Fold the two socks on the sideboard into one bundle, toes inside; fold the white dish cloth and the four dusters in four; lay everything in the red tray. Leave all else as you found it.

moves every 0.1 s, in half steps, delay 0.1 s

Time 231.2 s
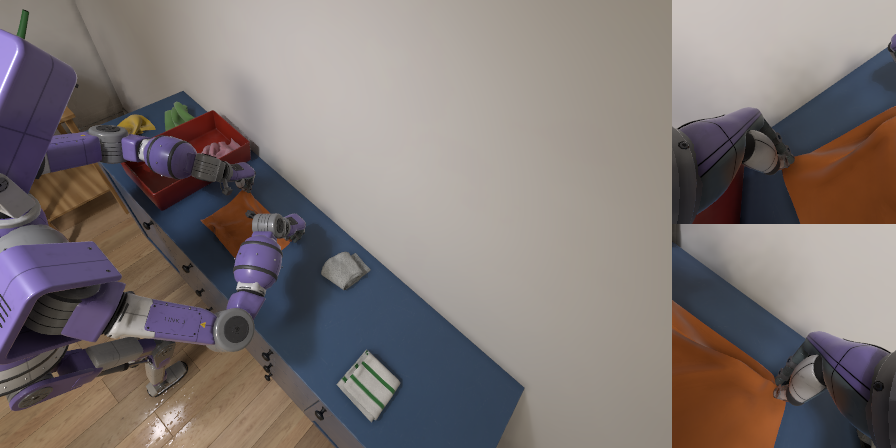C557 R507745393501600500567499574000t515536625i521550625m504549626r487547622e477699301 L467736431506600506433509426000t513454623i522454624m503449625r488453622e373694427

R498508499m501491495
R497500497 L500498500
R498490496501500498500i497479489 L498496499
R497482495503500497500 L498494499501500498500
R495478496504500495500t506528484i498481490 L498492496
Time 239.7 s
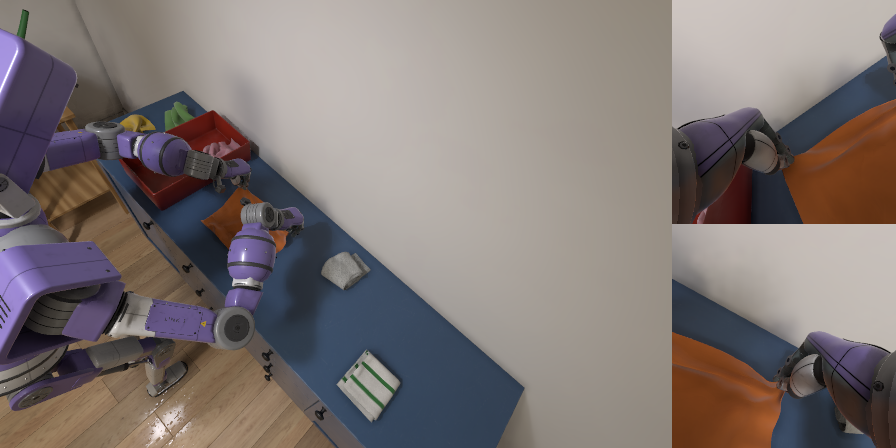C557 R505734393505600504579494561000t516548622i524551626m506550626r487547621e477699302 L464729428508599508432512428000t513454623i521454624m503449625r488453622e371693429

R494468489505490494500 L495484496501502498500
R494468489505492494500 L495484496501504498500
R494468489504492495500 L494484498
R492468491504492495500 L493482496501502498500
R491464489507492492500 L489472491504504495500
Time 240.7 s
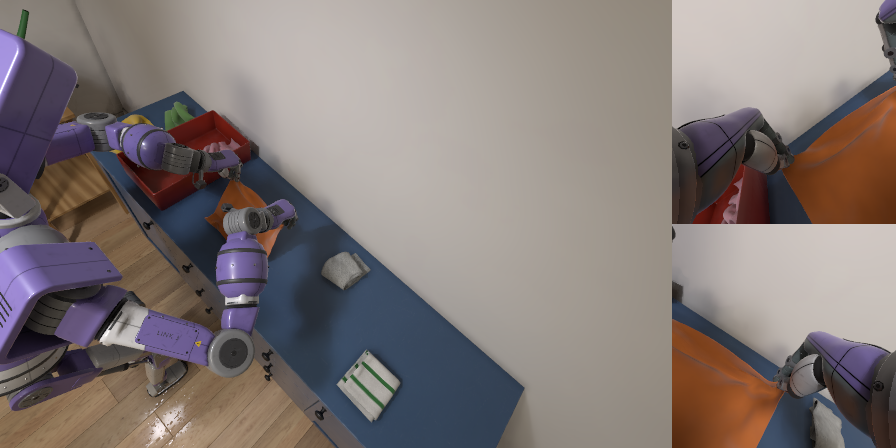C557 R500713387517597518565475572000t516548622i524551626m506550626r487547621e480691287 L459713424519597517428525435000t512454623i521454624m503448625r488453622e367689433

R486454485509492492500 L483456486508508491500e486486509
R486456485511490491500 L483456486509506489500e488488511
R486456485511490491500 L485454487509506489500
R489454488511490494500 L488454490508508491500
R491452489511490494500e499466467 L489452491509508489500
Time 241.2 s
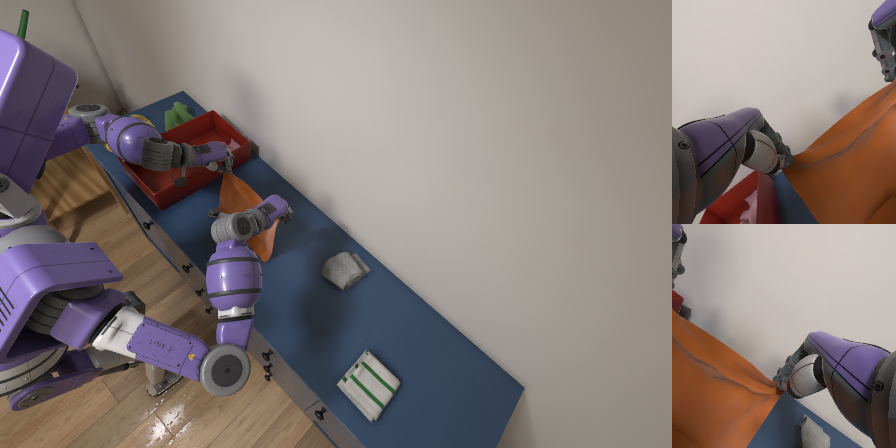C557 R497701383523593529557463574000t516548622i524551626m506550626r487547621e480685279 L455700421529593523427537442000t512454623i521454624m503448625r488453622e363685436

R489452488512490492500 L488454490508506488500
R491454486512492492500 L488454490508506488500
R489456488511490494500 L488454490508508491500
R491452489511490494500 L489452491508508491500
R491454489511490494500 L488454492508508488500
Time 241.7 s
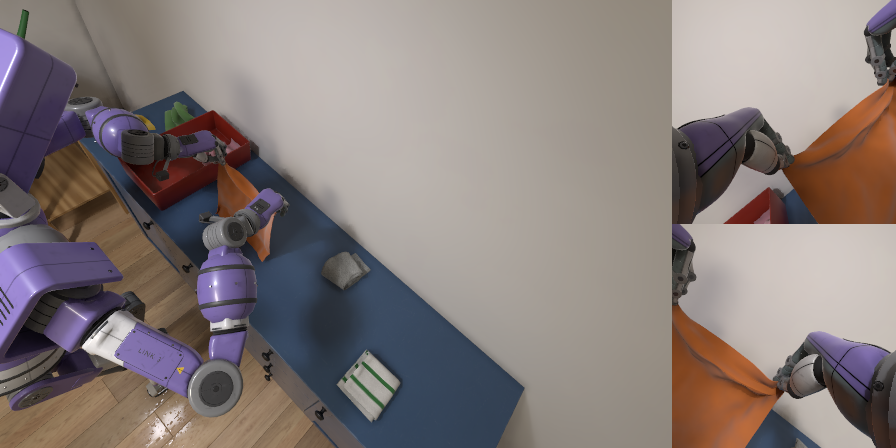C557 R494686380526587542546450574000t516548622i524551626m506550626r487547621e478676269 L452686418541587528428550451000t512453623i521454624m503448626r488453622e359680439

R491454489512490492500 L488454490508508488500e486482509
R491458489511492494500 L489458491506506490500e491480508
R494474492507494495500 L494474495505504494500
R498490499 Lt507471484
L500500500
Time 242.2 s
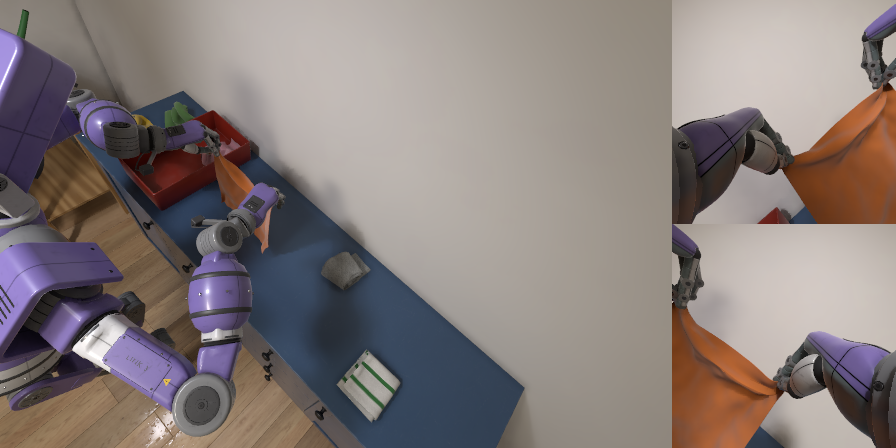C557 R492677378528582550539443572000t516548622i524551626m506549626r487547621e477670263 L450677416549582530430557458000t512452622i521454624m503446627r488453622e357677440

hold
hold
hold
hold
hold
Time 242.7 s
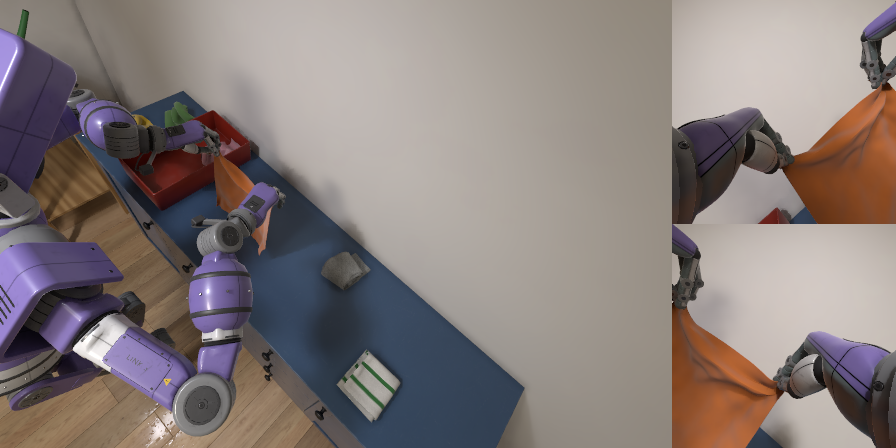C557 R492677378528582550539443572000t516548622i524551626m506549626r487547621e477670263 L450677416549582530430557458000t512451622i521454624m503446627r488453622e357677440

hold
hold
hold
hold
hold
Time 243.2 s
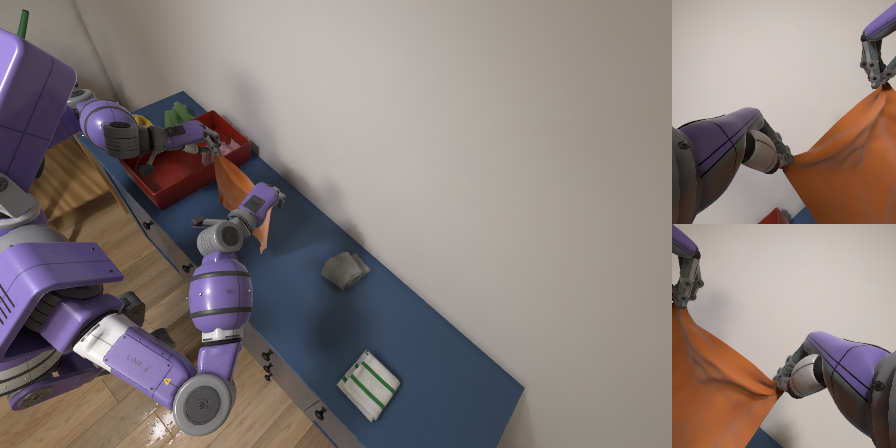C557 R492677378528582550539443572000t516548622i524551626m506549626r487547621e477670263 L450677416549582530430557458000t512451622i521454624m503446627r488453622e357677440

hold
hold
hold
hold
hold
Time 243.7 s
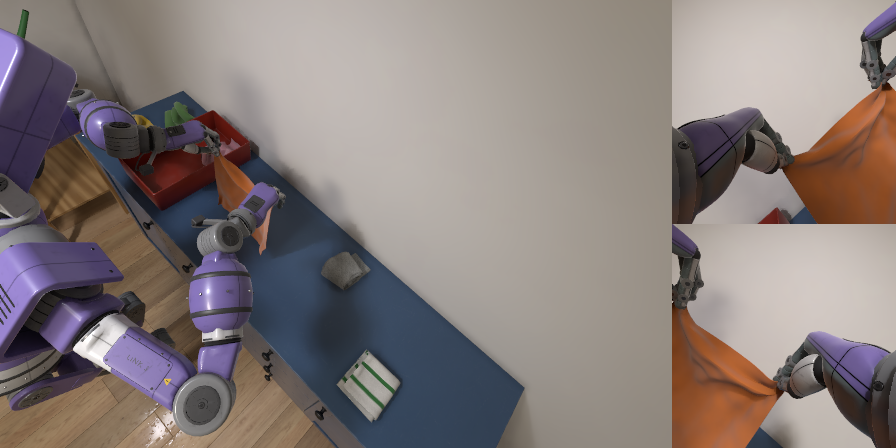C557 R492677378528582550539443572000t516548622i524551626m506549626r487547621e477670263 L450677416549582530430557458000t512451622i521454624m503446627r488453622e357677440

hold
hold
hold
hold
hold
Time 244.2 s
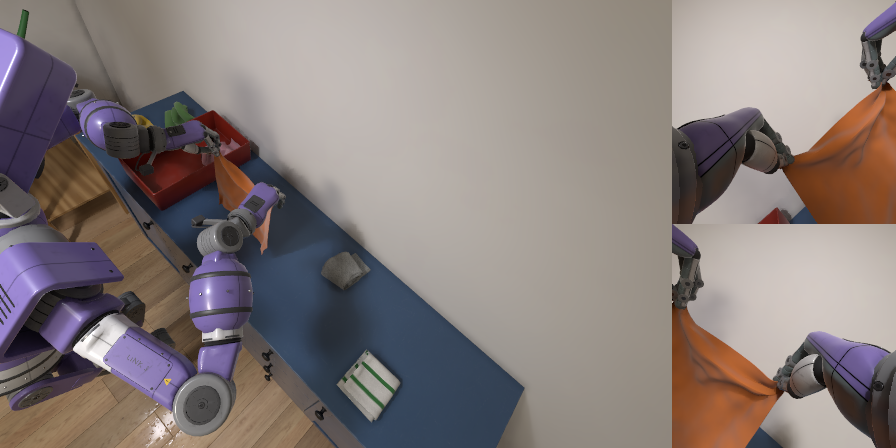C557 R492677378528582550539443572000t516548622i524551626m506549626r487547621e477670263 L450677416549582530430557458000t512451622i521454624m503446627r488453622e357677440

hold
hold
hold
hold
R498510496 L498510499500498500500
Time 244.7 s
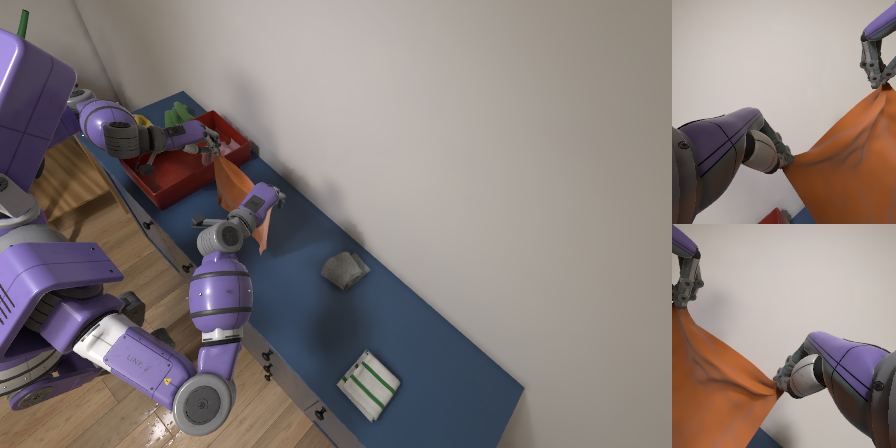C557 R492677378528582550539443572000t516548622i524551626m506549626r487547621e477670263 L450677416549582530430557458000t512451622i521454624m503446627r488453622e357677440

R497522495499502502500 L495520496499496502500
R495526493497502503500 L494524495497494503500
R497524495496502502500 L495526496497494503500
R498524493 L495526496
R498526496499500502500 L496524499499496502500
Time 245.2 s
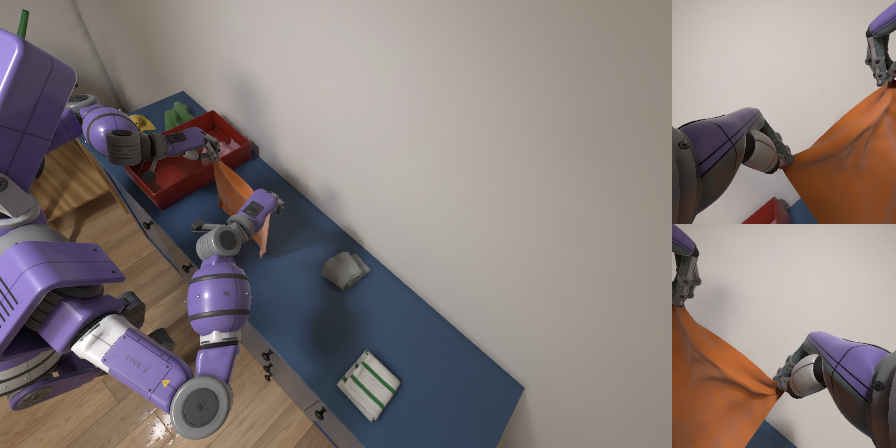C557 R492683377528583548541445573000t516548622i524551626m506549626r487547621e476670262 L449683415546583530431555454000t512451622i521454624m503446627r488453622e357680439

R505524504496502502500 L503524505499496504500m502514493
R514524515495504503500 L514526515498496506500
R520524520495504503500 L520524520496496505500
R520524520495504503500 L520524520496496505500e506500500
R517522517495504503500 L518522516496496505500
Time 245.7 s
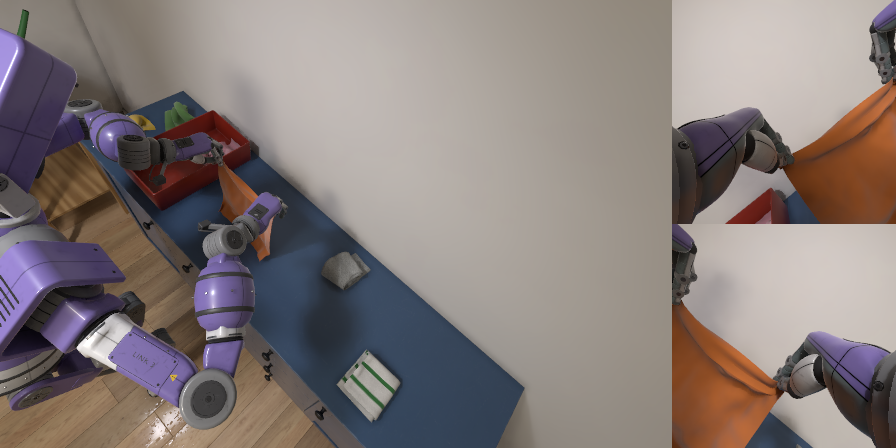C557 R494690379527586544544449574000t516548622i524551626m506550626r487547621e477675265 L452690418542586530430552450000t512450622i521455624m501447627r488453622e358683438

R517522517 L518522519496496505500
R518524519496502502500 L518524519496498505500
R520526520495504503500 L520524520498496506500
R520526523493506505500 L521526521498496506500
R523528525493506505500 L524530524495496506500
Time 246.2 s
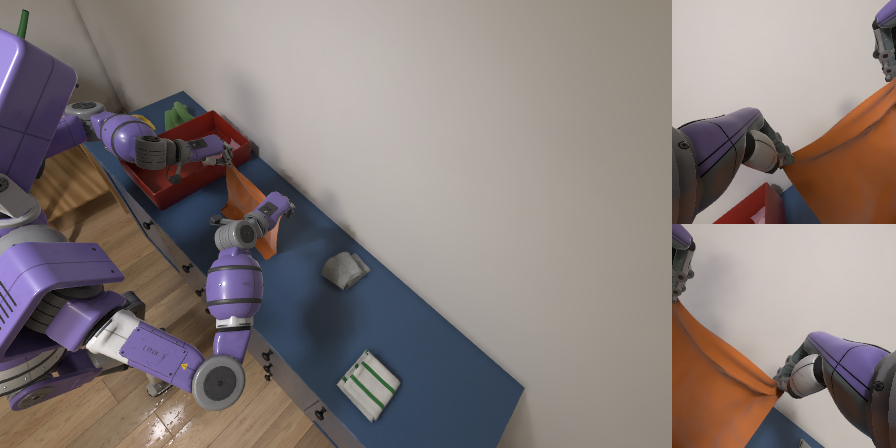C557 R499697384525589539548454575000t516548622i524551626m506550626r487547621e479682272 L457696423537589529430546446000t512450622i521455624m501447627r488453622e360684437

R525530527493506505500 L524532524493494508500
R526532525493506505500 L526530525495494506500
R524530524493506505500 L526530525495494506500t507472485e515500495
R524530524492506503500 L523530525495494506500
R525532527492506503500e504510538 L526530525495494506500
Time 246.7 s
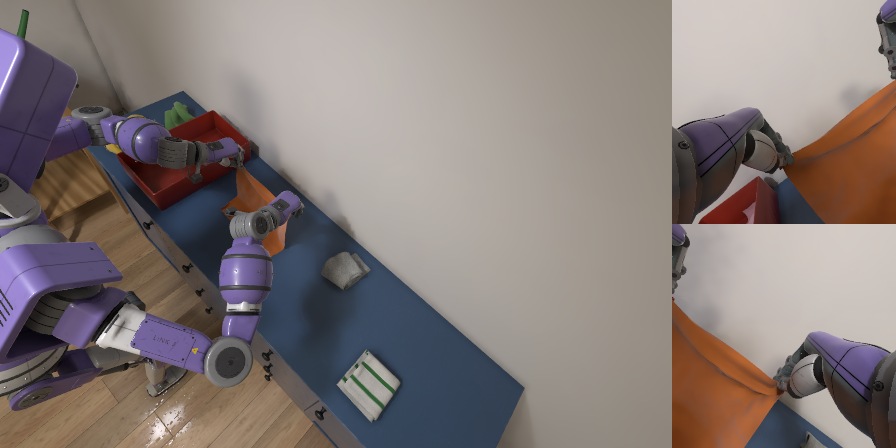C557 R506705391523592531554461575000t516548622i524551626m506550626r487547621e480688283 L463705430530592525430539440000t512450622i521454624m501447627r488453622e364686435

R525530527493506505500 L524532524493494508500i497518490
R521526521493506505500 L521528521495494506500
R518524516495504503500 L517522517497496503500
R518522516497504503500 L517522517497496503500
R515520516499504502500 L515520516497496503500
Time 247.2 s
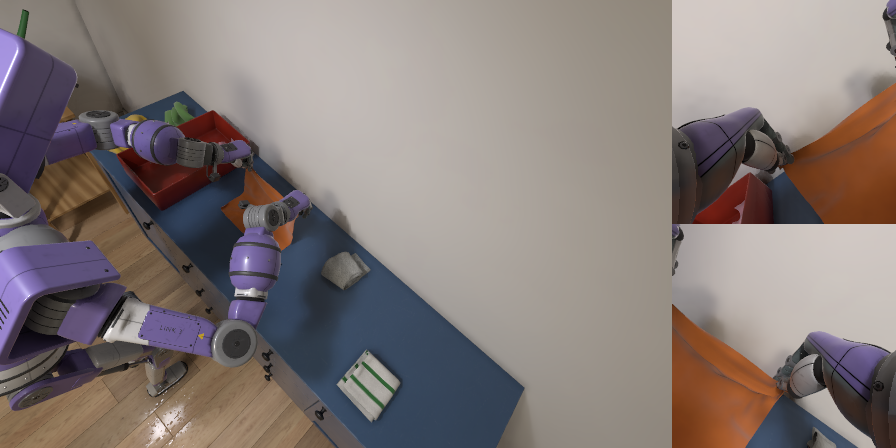C557 R512713397520595525559468574000t516548622i524552626m506550626r487547621e480691294 L470713436523595522431532435000t512449622i521454624m501447627r488453622e370687432

R509514508 L509512511
R503504503
hold
hold
hold
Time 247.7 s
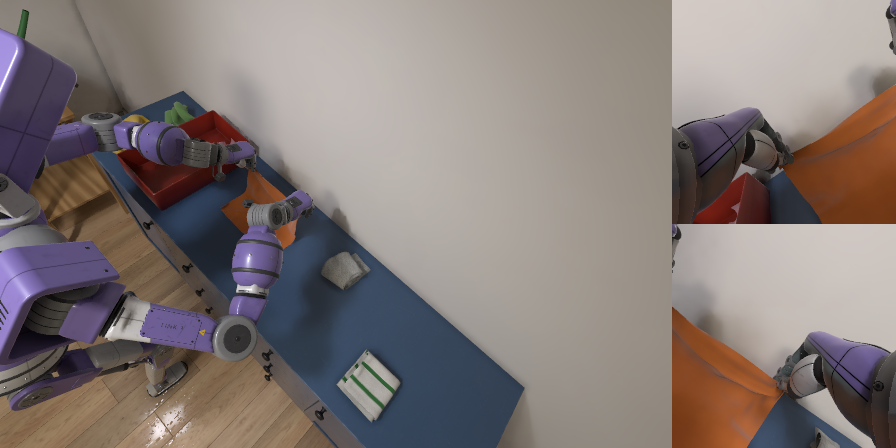C557 R513715398520595524560469573000t516548622i524552626m506550626r487547621e480692295 L471715437522595522432531434000t512449622i521454624m501447627r488453622e371687432

hold
R483516483500502500500 L486516485
R468528467 L473528474501500498500
R465522464501502498500 L470524471
R471512469 L471512472501500498500e480510504
R475510473 L474508475501500498500e483506504
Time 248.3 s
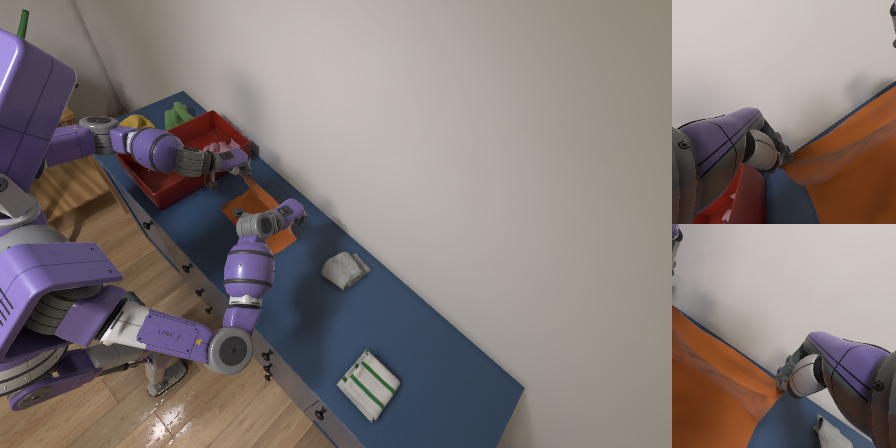C557 R507719392521595525561468572000t516548622i524552626m506550626r487547621e478694289 L466719432523595522432532434000t512449622i521454624m501447627r488453622e367691432

R474510475501500498500 L476510476e485508503
R475512473501502498500 L474514475501500498500
R476516476501502498500 L474516475
R476518476 L477518478
R477520478 L479520479503500500500
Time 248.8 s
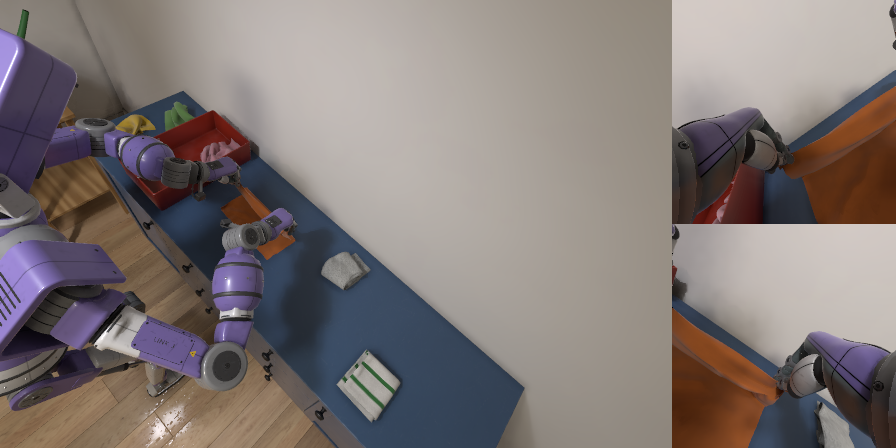C557 R500722385523594526561466571000t516548622i524552626m506550626r487547621e476694281 L459722425525594523432534435000t512449622i521454624m501447627r488453622e363694432

R481522479501502498500 L479522479
R481524479 L480522480501502498500
R482524481501502498500 L482526481
R483526483e492500482 L483528483501500498500
R485530484501500498500e493500483 L483528486
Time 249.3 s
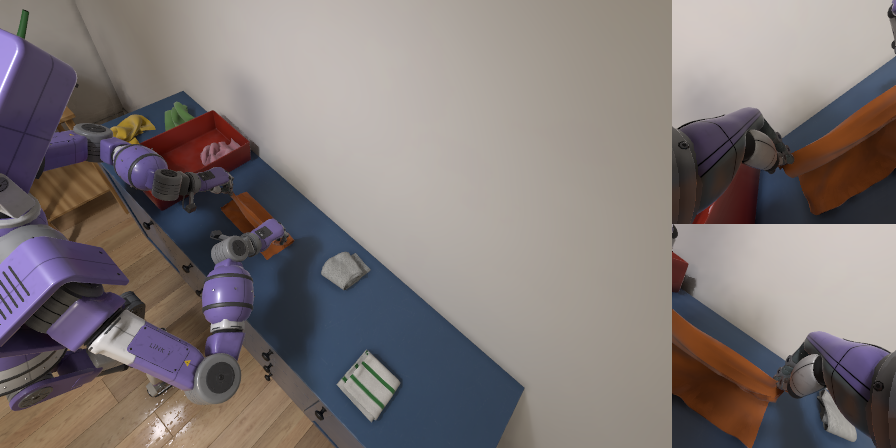C557 R495728380524593527562464570000t516548622i524552626m506550626r487547621e473695274 L454729419526593525432536436000t512449622i521454624m501447627r488453622e359698431

R486530485501500498500 L485528487501500498500e490512496
R488532487501502498500 L486532488501500498500e490512496
R491532489 L489532491
R491534492501502498500 L492534493501500498500
R494534495 L495534493
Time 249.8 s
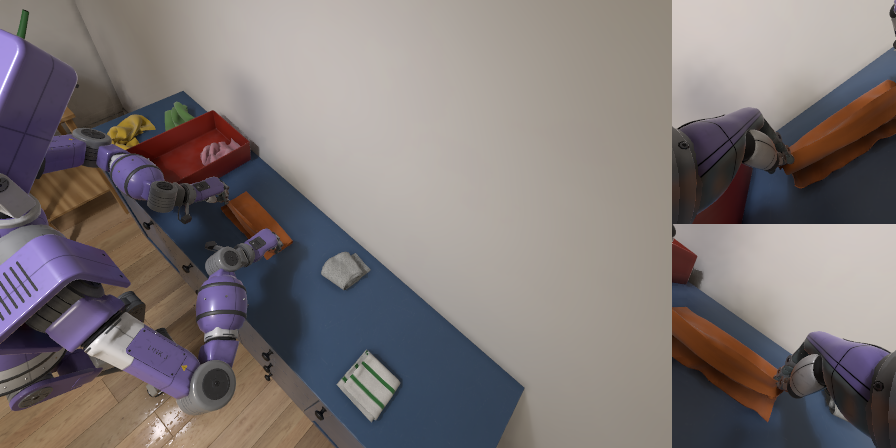C557 R492737376526593528562462569000t516549622i524552626m506550626r487547621e471697271 L450737416527593526433537436000t512449622i521454624m501447627r488453622e356703429

R497534495501500498500 L497534495501502498500
R498532496501500498500 L495534496
R498520499 L497520500501500498500
hold
R500502500
